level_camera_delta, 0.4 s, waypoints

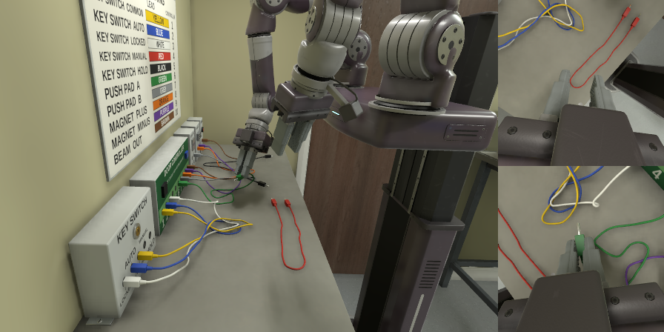R -8 309 750, -27 82 -51, -87 3 50, 11. L 80 160 534, -18 92 34, 86 -2 51, 30. Base. Camera 419, 1 36 93, 100 -4 0

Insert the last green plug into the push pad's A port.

R467483607501550500489 L500500500500500500500 B500500500
